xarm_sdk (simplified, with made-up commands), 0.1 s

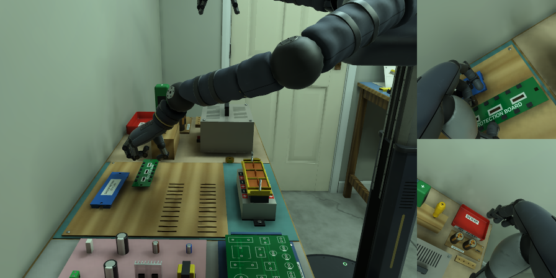R 485 -156 437, 0 0 -100, 100 0 0, 96, tips 15 -12 123, 21 106 124, 4 106 125, -13 107 122, -28 104 102. L 666 185 45, 0 -15 -99, -100 -6 1, 34, tips 15 -13 110, 15 -81 111, 6 -43 74, -10 -40 66, -21 -39 59. Base. Camera 443 1026 430, 6 -93 -35, -100 -6 1
right.set_servo_cartesian([485.4, -156.2, 436.6, -180.0, 0.0, 90.0])
right.set_gripper_position(850)
right.move_thumb(14.9, -12.0, 123.1)
right.move_index(21.1, 105.6, 124.2)
right.move_middle(3.9, 106.3, 125.3)
right.move_ring(-12.5, 106.7, 121.6)
right.move_little(-28.1, 104.4, 102.2)
left.set_servo_cartesian([666.2, 184.8, 45.3, 179.6, -8.8, -86.4])
left.set_gripper_position(304)
left.move_thumb(15.3, -12.7, 110.3)
left.move_index(15.3, -80.7, 110.8)
left.move_middle(6.5, -43.4, 73.9)
left.move_ring(-10.0, -40.3, 65.9)
left.move_little(-21.5, -38.9, 59.3)
base.move(0.0, 0.0, 0.0)

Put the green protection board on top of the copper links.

right.set_servo_cartesian([484.4, -155.7, 436.7, -180.0, 0.0, 90.0])
left.set_servo_cartesian([667.5, 184.8, 35.2, 180.0, -8.9, -86.4])
left.set_gripper_position(308)
left.move_thumb(15.3, -12.4, 110.2)
left.move_index(15.3, -80.7, 110.6)
left.move_middle(6.5, -43.4, 73.7)
left.move_ring(-10.0, -40.5, 65.5)
left.move_little(-21.1, -39.0, 58.9)
